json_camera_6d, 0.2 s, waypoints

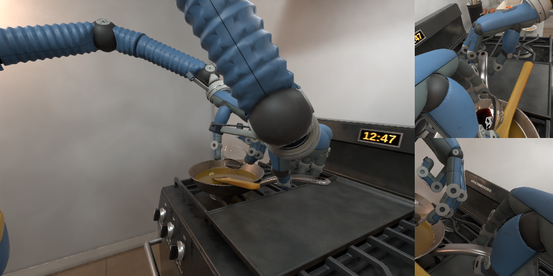R 217 97 554, 19 78 60, 59 -58 56, 26, tips 27 48 198, 37 98 199, 7 102 200, -22 103 194. L 85 51 661, -13 99 -11, -89 -6 45, 77, tips 27 -22 198, 42 -124 200, 11 -126 199, -18 -68 90. Camera 325, -2 -98 -20
{"right": {"position": [0.217, 0.097, 0.554], "rotation": [-0.780, -0.246, 0.575, 0.595, -0.576, 0.561], "gripper": 0.026, "thumb": [0.027, 0.048, 0.198], "index": [0.037, 0.098, 0.199], "middle": [0.007, 0.102, 0.200], "ring": [-0.022, 0.103, 0.194]}, "left": {"position": [0.085, 0.051, 0.661], "rotation": [-0.432, -0.157, -0.888, -0.893, -0.064, 0.446], "gripper": 0.077, "thumb": [0.027, -0.022, 0.198], "index": [0.042, -0.124, 0.200], "middle": [0.011, -0.126, 0.199], "ring": [-0.018, -0.068, 0.090]}}

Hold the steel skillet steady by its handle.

{"right": {"position": [0.217, 0.097, 0.554], "rotation": [-0.779, -0.248, 0.576, 0.598, -0.574, 0.560], "gripper": 0.011, "thumb": [0.027, 0.056, 0.195], "index": [0.037, 0.096, 0.198], "middle": [0.007, 0.098, 0.199], "ring": [-0.022, 0.101, 0.193]}, "left": {"position": [0.089, 0.054, 0.664], "rotation": [-0.371, -0.271, -0.888, -0.915, -0.056, 0.399], "gripper": 0.062, "thumb": [0.027, -0.032, 0.197], "index": [0.041, -0.120, 0.200], "middle": [0.011, -0.120, 0.198], "ring": [-0.018, -0.068, 0.090]}}
